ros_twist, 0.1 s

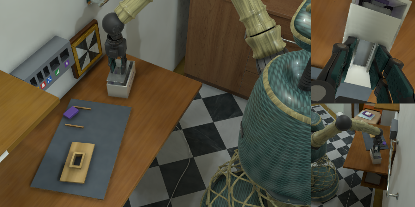R 705 -325 120, 0 0 -100, -99 11 0, 34. Camera 468 755 1142, 4 -65 -76, -100 -6 0

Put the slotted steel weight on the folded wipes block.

twist: {linear: {x: 0.001, y: 0.003, z: -0.004}, angular: {x: 0.00, y: 0.00, z: 0.00}}
gripper: {position: 0.026}
